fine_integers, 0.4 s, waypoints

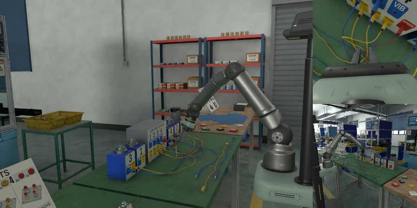R 588 -149 109, 35 24 -91, 58 -81 1, 24. Base. Camera 52 1442 587, 40 -91 -15, -92 -40 -3
58784,-14852,10851,-28086,-9005,-6249,2406,0,0,0

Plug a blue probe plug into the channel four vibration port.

50822,-2757,10864,-24870,-14378,-5518,2407,2,-5,2
